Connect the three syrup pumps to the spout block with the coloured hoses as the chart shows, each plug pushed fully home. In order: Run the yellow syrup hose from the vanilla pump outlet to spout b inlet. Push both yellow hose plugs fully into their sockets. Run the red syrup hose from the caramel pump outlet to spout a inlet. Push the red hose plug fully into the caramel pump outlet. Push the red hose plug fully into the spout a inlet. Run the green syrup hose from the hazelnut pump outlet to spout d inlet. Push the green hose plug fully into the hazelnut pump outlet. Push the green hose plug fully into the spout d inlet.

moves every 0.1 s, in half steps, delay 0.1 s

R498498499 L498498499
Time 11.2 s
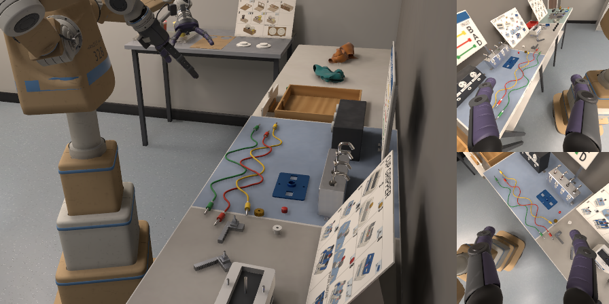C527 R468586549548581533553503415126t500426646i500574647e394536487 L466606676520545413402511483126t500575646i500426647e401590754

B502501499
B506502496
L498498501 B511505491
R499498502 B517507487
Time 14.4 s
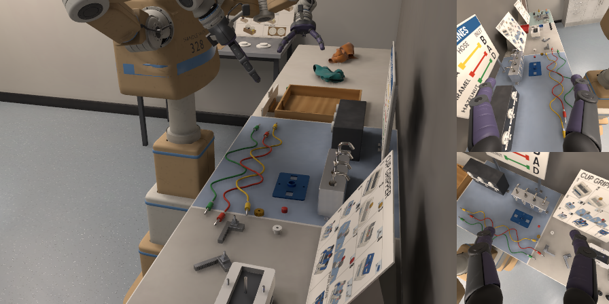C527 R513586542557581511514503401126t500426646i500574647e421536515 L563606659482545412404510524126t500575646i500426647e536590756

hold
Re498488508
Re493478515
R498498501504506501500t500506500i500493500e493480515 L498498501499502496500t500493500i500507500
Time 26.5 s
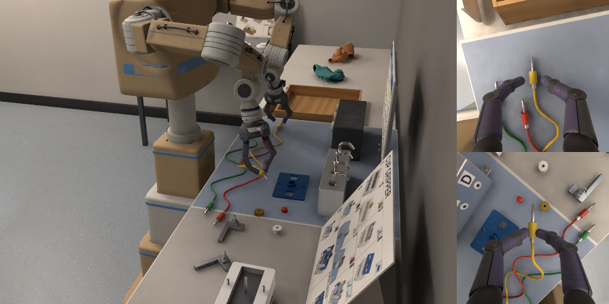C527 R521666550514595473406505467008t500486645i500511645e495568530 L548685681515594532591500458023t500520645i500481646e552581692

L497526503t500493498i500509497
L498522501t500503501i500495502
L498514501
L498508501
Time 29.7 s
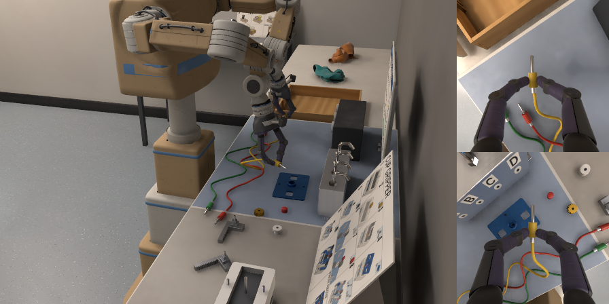C527 R534664561524595482421508439008t500486645i500511645e499567534 L556676679527594522562500422009t500513645i500488646e554571697

R531496528503478497500t500515493i500480491e506498508 L537484495498538501500t500482492i500527486e505494544
R531498528503476497500 L537490495498538499500t500479489i500531482e506506548
R533498529501476496500e501504504 L537492495498538499500t500475487i500536478e504510549
R532502526501478496500e509508513 L539494495500538500500t500480490i500529484e503514551
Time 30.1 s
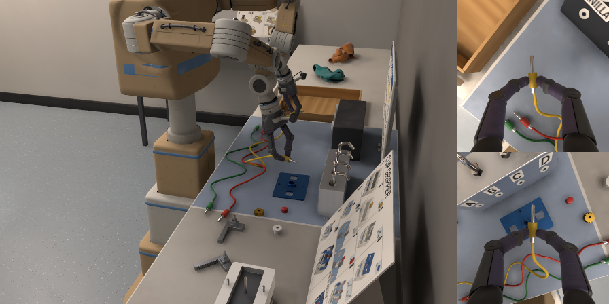C527 R542664567529595488434511426009t500486645i500512645e500568537 L565674677531594513537500407009t500513645i500488646e555571706

R530508524503478497500e504506507 L540496493498538499500e500512548
R528514523503478497500e507514511 L537498495498538499500t500477488i500533480e498504541
R526522518503476497500t500519490i500474486 L538500493498538499500t500474486i500538476
R522526515503476497500t500522488i500470482 L540502493498538499500t500471483i500541471
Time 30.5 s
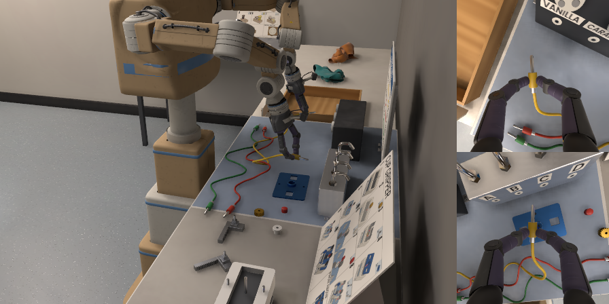C527 R549667573532595495447513416008t500486645i500512645e502570539 L574674676533594503510500400009t500513645i500488646e555572715

R520532510503478497500t500525485i500466478 L538504493498538501500t500468479i500545466e496510534
R515534507503478497500t500528483i500462474 L535506494499538502500t500467478i500546464e495520530
R508532502501480496500t500530481i500458470 L529510494500534500500e498514520
R503528497501484496500t500531480i500457467 L522514496498528499500t500468479
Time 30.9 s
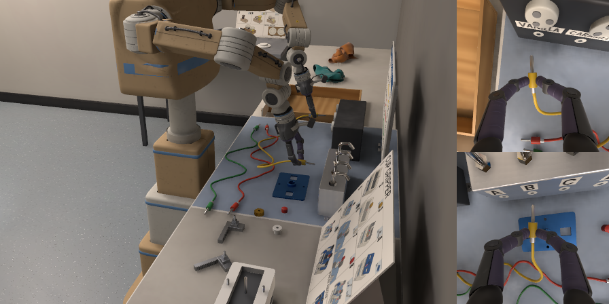C527 R554674575533594502463515408007t500488644i500511645e502575540 L583676674532595494482499402008t500512645i500488646e554575721

R501522496502488499500t500529482i500459470 L511514497498520499500t500471482i500543469
R499516498t500524487i500465478 L502512499498510499500t500468479i500546464
R498506499501498498500t500519491i500472485 L498504499500504500500t500472484i500542471
Rt500513494i500480490 Lt500477488i500535479
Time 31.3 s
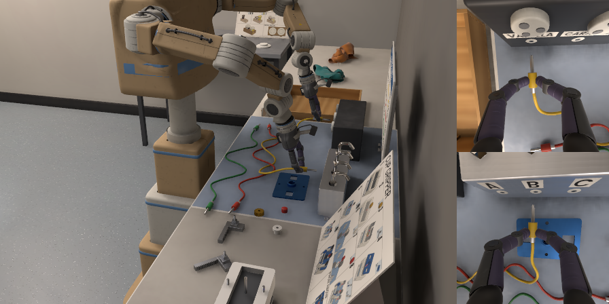C527 R555679575534594505470516406007t500487644i500511645e502578539 L586679673531595489470499404008t500512645i500488646e554576722

Lt500483492i500528485
Lt500485494i500524488
L498498499t500485493
hold
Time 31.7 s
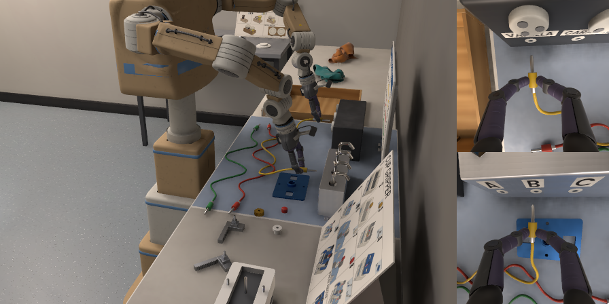C527 R555679575534594505470516406008t500487645i500511645e501578539 L586679674531595489470499405009t500513645i500488646e554576722

hold
hold
hold
hold
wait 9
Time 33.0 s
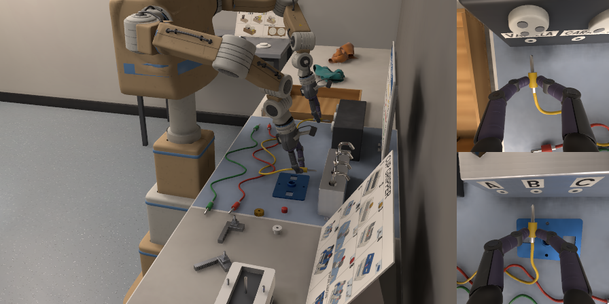C527 R555679575534594505470516406008t500487645i500511645e501578539 L586680673531595489470499405009t500513645i500488646e554576722

hold
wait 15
R504502495499500502500 L504500499
R509506492501500502500 L511504497500502500500
R511508493501500502500 L514506496500504500500
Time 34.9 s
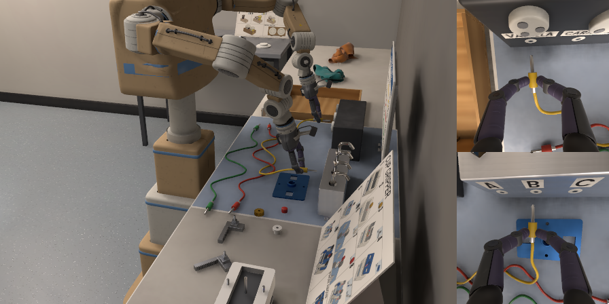C527 R556680574534594505470516406008t500487645i500511645e502579540 L587680673531595489470499405009t500513645i500488646e554577721

R512506493501500502500 L514504496
R512504493501500504500 L514502496498502499500
R510502495 L512500495
R510500495 L512498495501502498500e499512496
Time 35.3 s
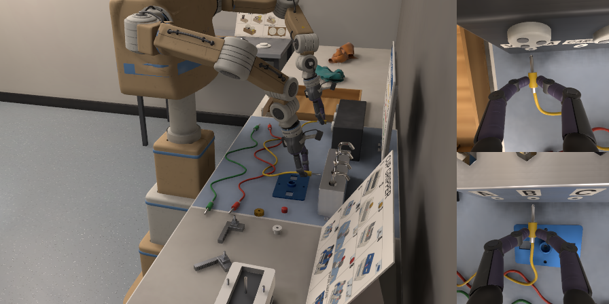C527 R559682573531595506470516406008t500487645i500511645e503580542 L591682672530595488468498405009t500513645i500488646e554578719

R512498495 L512496495e499514498
R512496495 L511496497e500510494
R509496497 L509496497500500500500
R507496496 L509496497
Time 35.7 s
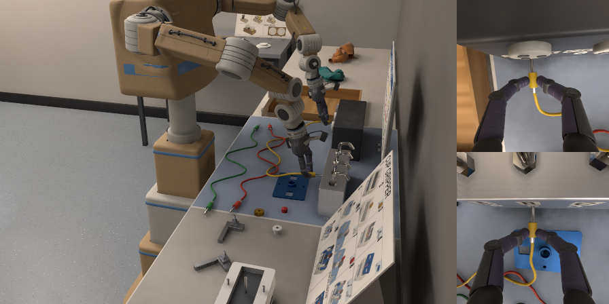C527 R562682572531595506469516406008t500486645i500511645e503581543 L594682671531594488467499406009t500513645i500488646e554580719

R507498496 L509496497
R507498496 L507496496
R510496495t500516493i500477488 L507496496t500479489i500528485
Rt500520490i500472484 L507496496t500476487i500533481
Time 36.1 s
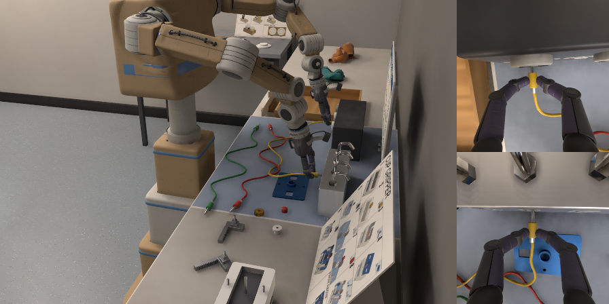C527 R563682571531595506470516406008t500487645i500511645e504581545 L595682671530595488467499406009t500513645i500488646e554581717

Rt500523488i500467480 Lt500473484i500537476
Rt500526485i500464475 Lt500470482i500541472
R505498497501502498500t500529482i500460471 Lt500468479i500544467
Rt500532480i500457467 Lt500467478i500546465
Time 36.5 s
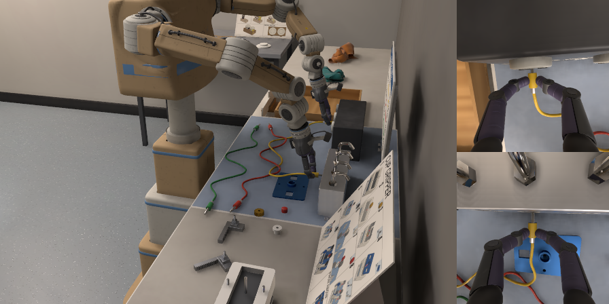C527 R564682571531595506469516406007t500487644i500511644e504582545 L595682671530595488467499406008t500512645i500488646e554581717

R506496495 L507496498
R511496493t500531480 L512496495
R517496493 L516496495
R517496493 L516494495
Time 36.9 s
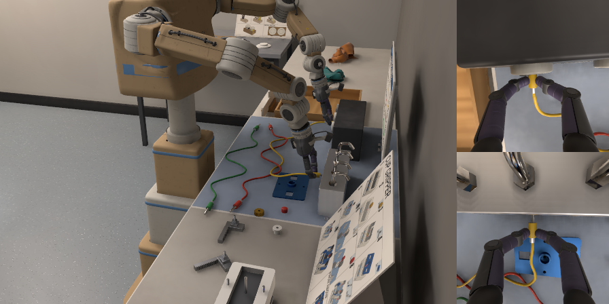C527 R565682571531595507469516406006t500487644i500511644e504582545 L597682670530595488467499406008t500512644i500488646e554581716

R519496491 L519494493
R524498491 L523496493
R526498489 L521502492t500473483i500544465
R529496488 L526502491
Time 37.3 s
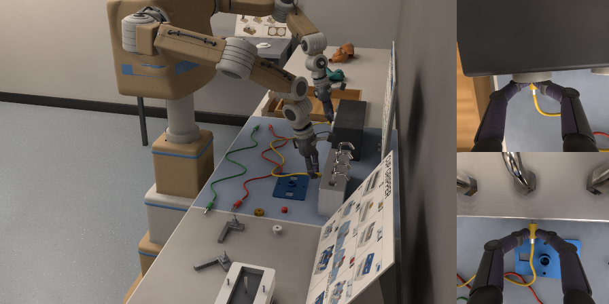C527 R567681570531595506469516406000t500492642i500508644e505582548 L598681670529595489467499406000t500507642i500490645e554581714

R521504494500500500500t500525484i500461469 L528502490
Rt500525484i500459468
Rt500524485i500461470
R509508497 L514504496
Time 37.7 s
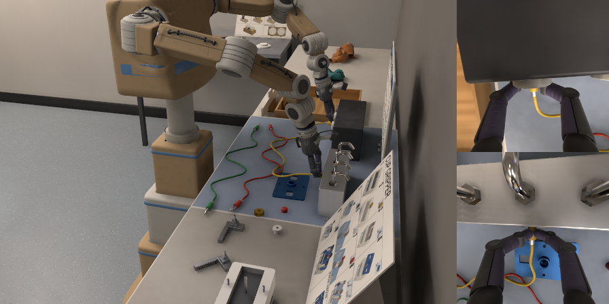C527 R568680570530595507469516406000t500492642i500509644e506582549 L599681670529595489467499406000t500507642i500490645e554581713

R502508499t500525484i500460468 L505504497
R498508501 L501504498
R493508502 L498504499
R493508502 L498504501
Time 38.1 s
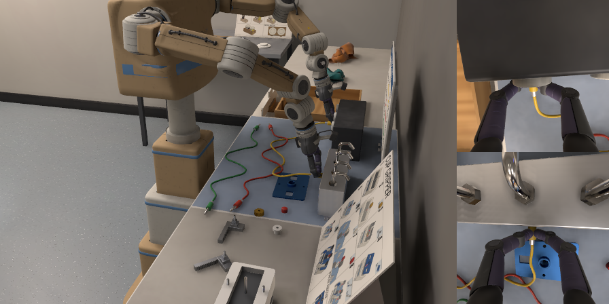C527 R568680570531595506469516406000t500492642i500509644e505582547 L599681670530595488467499406000t500507642i500490645e554581715

hold
hold
R498496501500500500500 L498496501
hold
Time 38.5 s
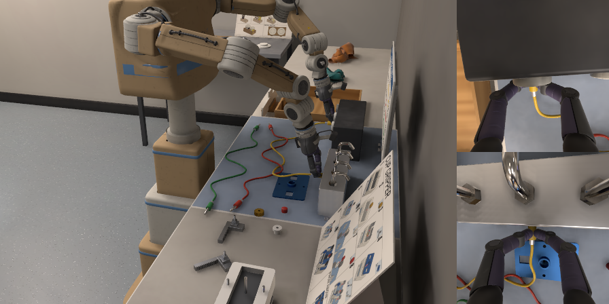C527 R568680570531595506469516406000t500492642i500509644e505581546 L599681670530595488467499406000t500507643i500490645e554580715

hold
R496498501
R496496501 L496496501
hold
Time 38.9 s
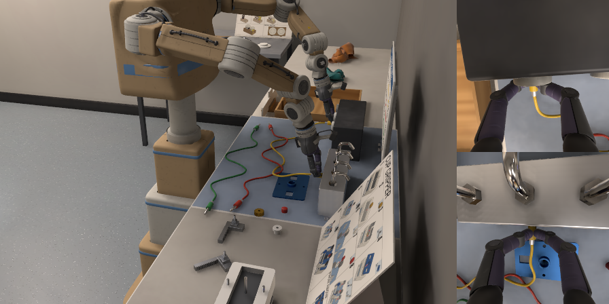C527 R568680570531595506469516406000t500492642i500508644e505581546 L599680670531594488467499406000t500507643i500491645e554580716

hold
Rt500520487i500466473
Rt500521486i500465472
Rt500520486 Lt500473482i500543465
Rt500513491i500474482 Lt500480488i500535475
Rt500496500i500496497 Lt500497498i500513492
Rt500482505i500516505 Lt500511503i500492501
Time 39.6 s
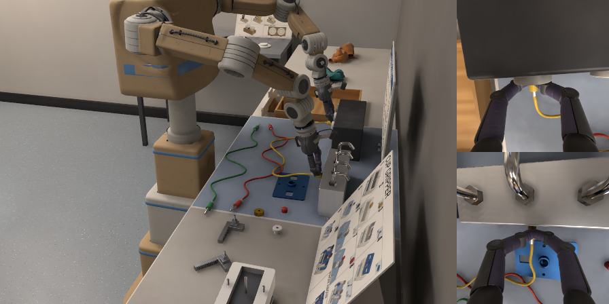C527 R568680569532595506469516406000t500494640i500505642e505580545 L599680670531594488467499406000t500508643i500491645e554580716

Rt500480505i500520506 Lt500514503i500488501
Ri500521506 Lt500516504i500485503
Rt500494502i500511503 Lt500508502i500491502
Ri500503501 Lt500502500
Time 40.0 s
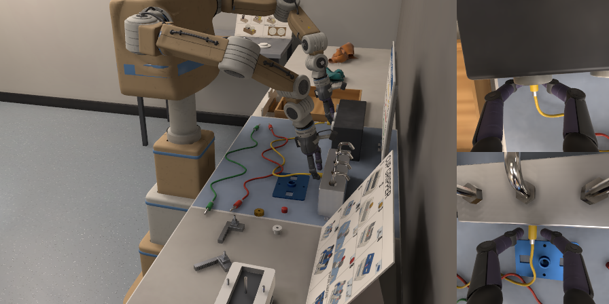C527 R568680570531595506469516406032t500475645i500524647e505581546 L599680670530595488467499406027t500523647i500479647e554580716

Rt500502501i500499500 Lt500498500i500501500
Rt500502500i500498499 Li500501500
Ri500498499 Lt500499500
Rt500501500i500498499
Rt500501500
hold
R496498501t500501500i500499500
R488504505t500501500i500498500 L487502502
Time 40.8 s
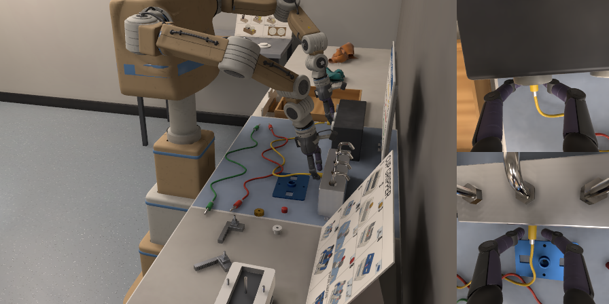C527 R568680570531595506469516406027t500478646i500522647e505581546 L599680670531594488467499406025t500521646i500480647e554580716

R476512509 L475508505
R472510510i500499500 L470508508
R476504509 L472504508
R483500507 L479502506
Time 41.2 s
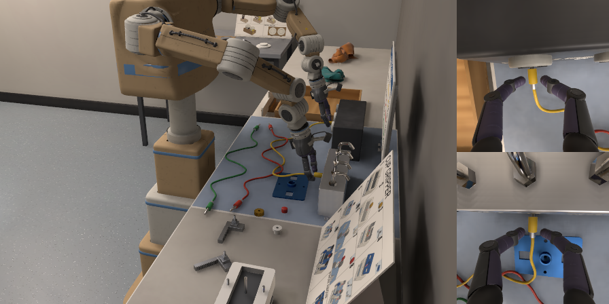C527 R563683572531595506469516406025t500479646i500520646e504582544 L594682671531594488467499406025t500521646i500480647e554581719

R489500503 L489500503
R494500500499500502500 L493498502
hold
hold
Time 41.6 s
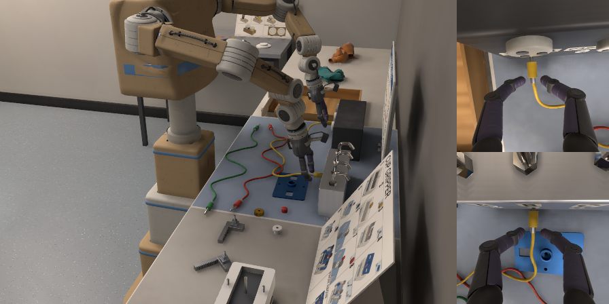C527 R562683572531595506469516406025t500479646i500520646e504582544 L592683672531594488467499406025t500521646i500480647e554581720

hold
hold
hold
L497496497
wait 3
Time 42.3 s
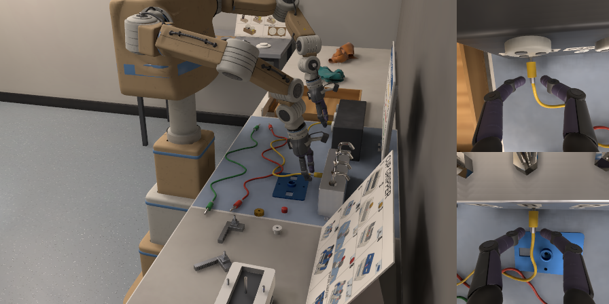C527 R562683572531595506469516406025t500479646i500520646e504582544 L592683671531594488467499406025t500521646i500480647e554581719

R500496500i500499500 Lt500497499i500505499
R502494499t500508498i500487496 Lt500488496i500517494
Rt500504500i500496500 Lt500495500i500505500
Rt500504501i500496501 Lt500497501i500503501
Rt500502501i500499502 Lt500500502i500495502
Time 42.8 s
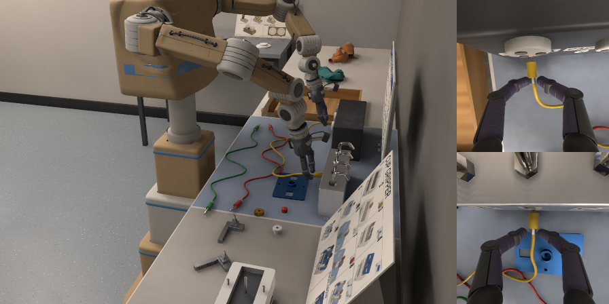C527 R563683572531595506469516406014t500483645i500514645e504582544 L592683672531594488467499406009t500514645i500488645e554581719

Rt500504501i500497501 Lt500497501
Rt500505500i500495500 Lt500495500
Rt500505500i500495500 Lt500495500
Rt500506500i500494500 Lt500495500
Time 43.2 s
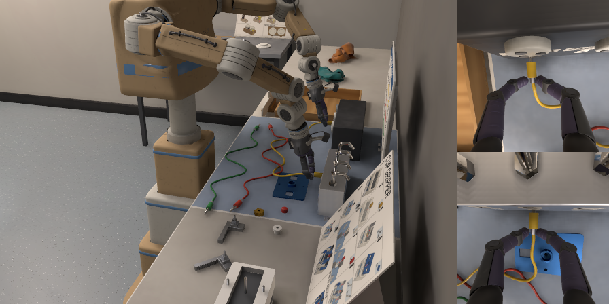C527 R563683572531595506469516406009t500487646i500513647e504582544 L592683671531594488467499406011t500512646i500484646e554581719

Rt500504498i500493497 Lt500490495i500515494
Rt500518491i500473485 Lt500478487i500534482
R498498499t500532480i500456467 Lt500468476i500546466
Rt500537475i500451459 Lt500467476i500546465
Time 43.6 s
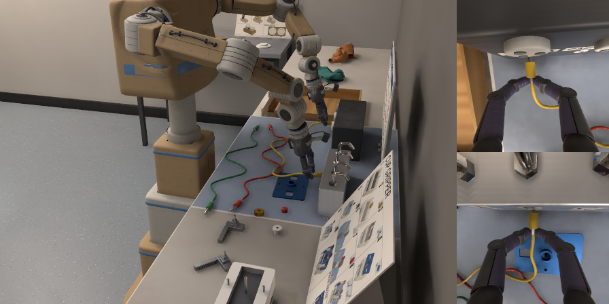C527 R563683572531595506469516406004t500490646i500510647e504582544 L592683671530595488467499406004t500508645i500488645e554581719

R498496499 Lt500468477
R503496497t500534476 L504496499i500545466
R507496496 L509496497
R512494493 L516494495
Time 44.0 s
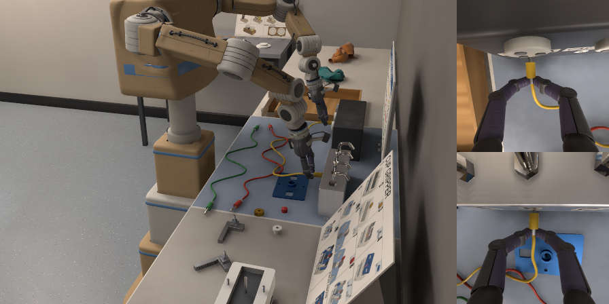C527 R563683572530595506469516406002t500492645i500510646e504582545 L592683671530595488467499406003t500507645i500488645e554581719

R517494493 L523494493
R521494492 L528494492
R524494491 L532494491
R524494491 L532496491
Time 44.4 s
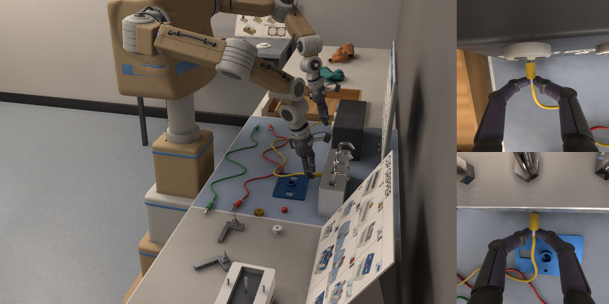C527 R564683572529595507469516406002t500492645i500510646e505583547 L594683671530595489467499406002t500507645i500488645e554582716

R522494490 L521496492
L521492494
L523494494
hold
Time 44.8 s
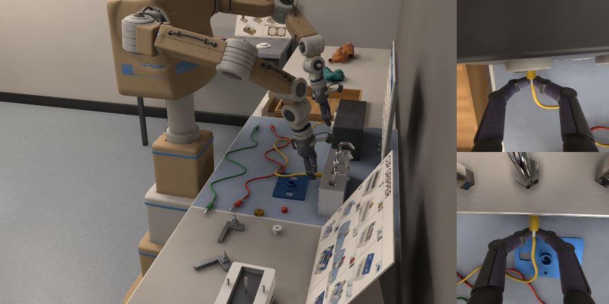C527 R565683572529595507469516406002t500492645i500510646e505583548 L595683670529595489467499406002t500507645i500488645e554582715

hold
R511494493 L511494497
R501494496 L502494501
R496494499 L498496501
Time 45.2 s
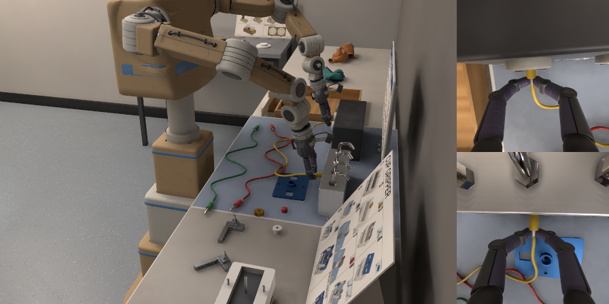C527 R565683572530595506469516406002t500492645i500510646e505583547 L595683670530595488467499406002t500507645i500488645e554582716

R494494500 L493496502
hold
R494494498
hold
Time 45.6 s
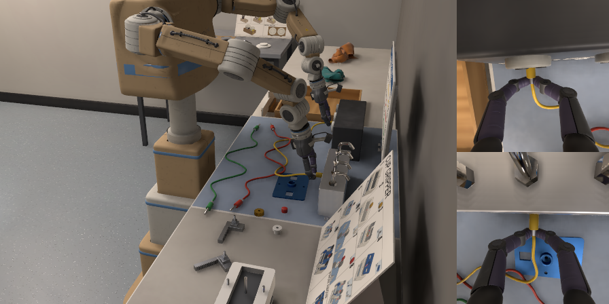C527 R564683572530595506469516406002t500492645i500510646e504582545 L595683670531594488467499406002t500507645i500488645e554581717

hold
Rt500531479i500455465 L495496503t500471481i500541471
Rt500516491i500472484 Lt500486491i500526486
Rt500498499i500497497 Lt500504499i500504499
R494494500t500491501i500507500 Lt500510501i500494502
Rt500491501i500509500 L494496500t500510501i500493502
